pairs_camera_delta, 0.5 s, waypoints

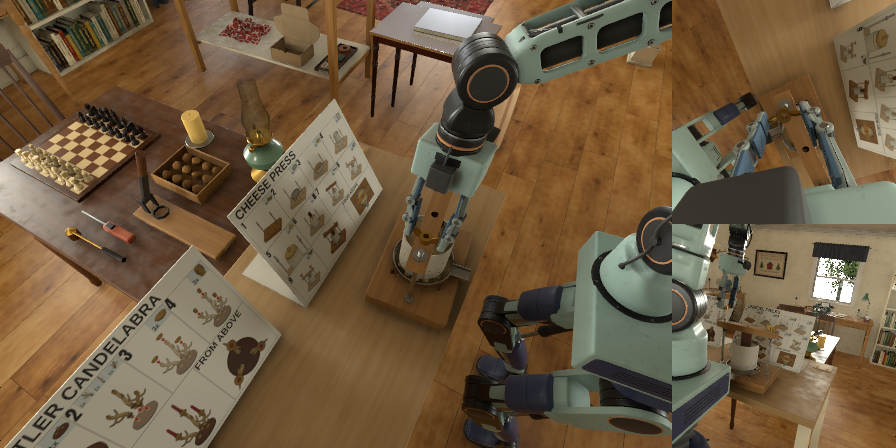R 158 12 644, -5 68 73, -83 -44 35, 50. Base. Camera 833, -3 -59 -80

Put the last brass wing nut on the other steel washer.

position x=+1 y=+10 z=+15 rotation rx=+0.1 ry=+0.0 rz=+0.0 grip=-10 | base forward=+0 left=+0 turn_left=+0.0
